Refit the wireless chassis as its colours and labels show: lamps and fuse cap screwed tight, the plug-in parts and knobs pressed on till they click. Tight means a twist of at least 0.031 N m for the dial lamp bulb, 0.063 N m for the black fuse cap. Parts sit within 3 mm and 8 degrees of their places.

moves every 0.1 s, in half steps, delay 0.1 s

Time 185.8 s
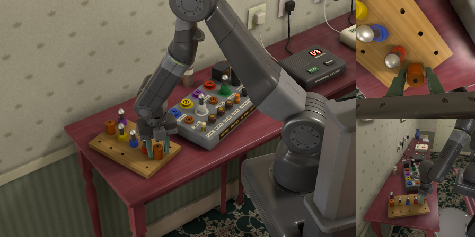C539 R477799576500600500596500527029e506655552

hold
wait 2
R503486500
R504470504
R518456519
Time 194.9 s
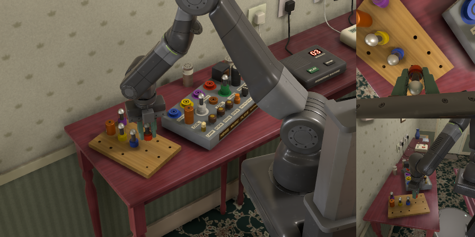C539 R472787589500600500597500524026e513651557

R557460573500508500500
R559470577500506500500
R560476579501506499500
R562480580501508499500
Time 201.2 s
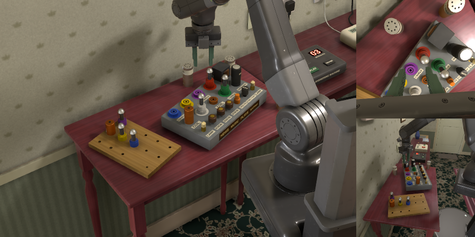C539 R509770649501600500600499503038e536650585

R408500449499496501500
R408506449499496501500
R408508449500496500500
R407508450500496500500
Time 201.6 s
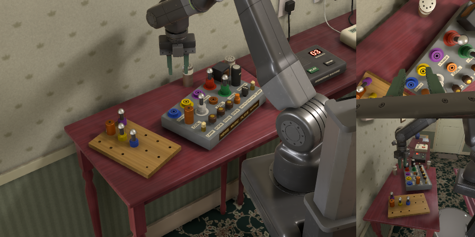C539 R488771638501600500600499506038e526651579

R407510450501496501500
R409512450500494503500
R409512450
R411518452500496500500
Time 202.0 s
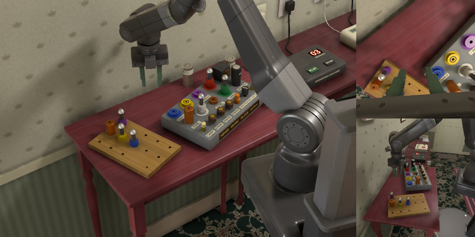C539 R467774627500600500600500510038e516656574

R414524452500496500500
R422532457499496501500
R435538464500496503500
R461536477501496501500
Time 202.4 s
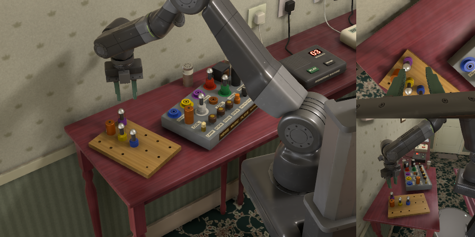C539 R450781617501600500599499513038e504664571

R484528491500496500500
R497514497
hold
hold
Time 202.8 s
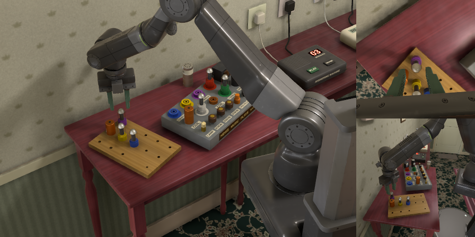C539 R447785616501600500599499514038e501666571

hold
hold
R504506501
R506520503500500503500
R506538503
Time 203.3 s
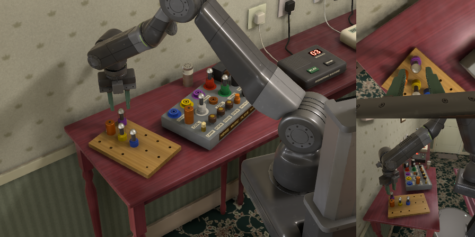C539 R448788616500600500599500514038e501667571

R503550500
R501552499
R501544499
R504530498
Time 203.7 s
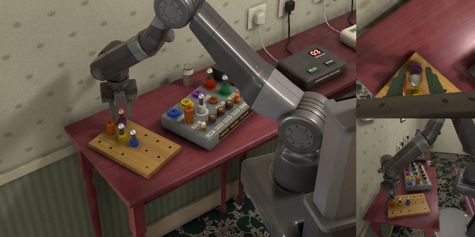C539 R448799617500600500599500514038e497673574

R503518500
R501508499
R501500499
hold
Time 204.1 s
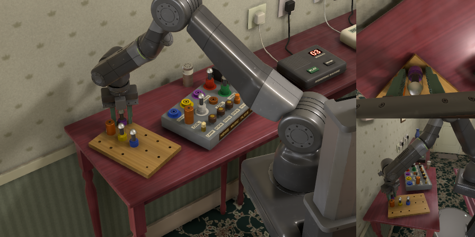C539 R448801617500600500599500514038e496675574

R503498500500500500480
R501498499
hold
hold
hold
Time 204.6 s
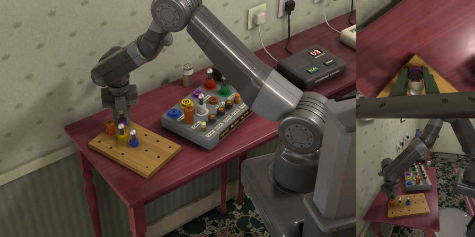C539 R448801617500600500599500514026e496675574

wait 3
R504484498
R510468501
R531458510
R557458521
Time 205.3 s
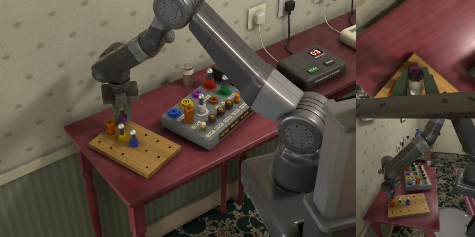C539 R451796618500600500599500514026e499671574

R579460530500498500500
R593466535
R599472538500498500500
R599476538
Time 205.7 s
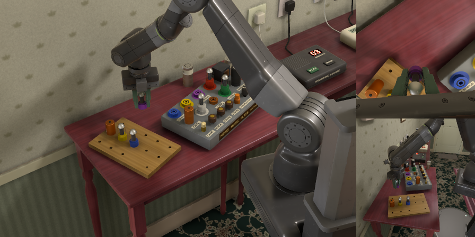C539 R469789626499600500599501516026e511661578

R599480538501498499500
R599482538501496499500
R600484539
R599488538
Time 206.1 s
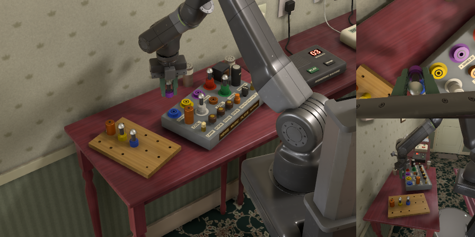C539 R491785635499600500598501518026e523656583

R594496534499498499500
R582502530
R557510521501498499500
R529514510
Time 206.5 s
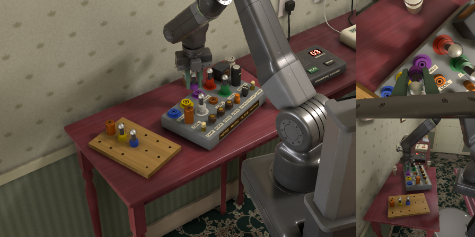C539 R508786642500600500598500519026e531654588

R511510502
hold
hold
hold
R500500497
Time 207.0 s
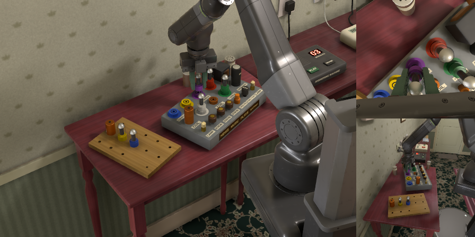C539 R509787642500600500598500519026e531655589

R499502499
R500506500
R501508499
R501510499
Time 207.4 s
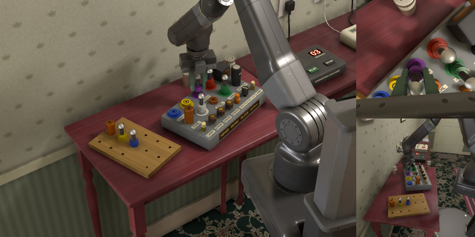C539 R509788642500600500598500519026e530656590

R501510499
R501510499
R501510499
R501508499
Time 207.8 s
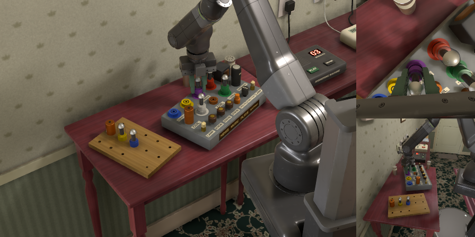C539 R509791642500600500598500519026e529657591

R501512499
R501518499
R501522499
R501526499
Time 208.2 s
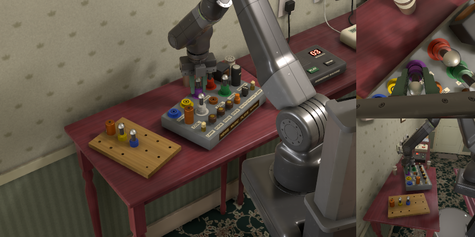C539 R509791642500600500598500519026e529657591

R501530499
R501536499
R499502501
R500502500
